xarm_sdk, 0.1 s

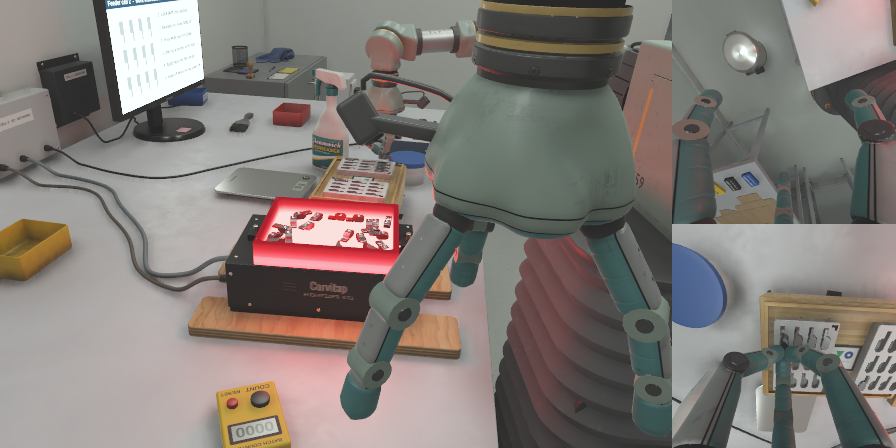R 422 -565 125, -1 1 -100, 58 81 0, 0, tips 0 -8 146, 6 5 146, -7 3 145. L 399 388 327, 0 0 -100, 0 -100 0, 142, tips 0 82 147, 71 -41 147, -71 -41 147. Base. Camera 477 626 517, 4 -89 -45, -100 -5 2
right.set_servo_cartesian([421.9, -564.8, 124.8, 179.9, -0.8, 144.4])
right.set_gripper_position(0)
right.move_thumb(0.0, -8.4, 146.0)
right.move_index(5.7, 5.2, 146.3)
right.move_middle(-6.8, 2.7, 145.3)
left.set_servo_cartesian([398.6, 388.4, 326.7, -180.0, 0.1, 0.0])
left.set_gripper_position(850)
left.move_thumb(0.0, 82.0, 146.6)
left.move_index(71.1, -41.1, 146.5)
left.move_middle(-71.1, -41.0, 146.5)
base.move(0.0, 0.0, 0.0)

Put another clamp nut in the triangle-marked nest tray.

right.set_servo_cartesian([421.8, -564.5, 123.2, 179.8, -1.0, 144.1])
right.move_thumb(0.0, -1.3, 142.1)
right.move_index(-3.2, -1.9, 140.2)
right.move_middle(1.3, -1.2, 140.4)
left.set_servo_cartesian([398.5, 388.6, 326.7, -180.0, 0.1, 0.0])
base.move(0.1, 0.0, 0.0)
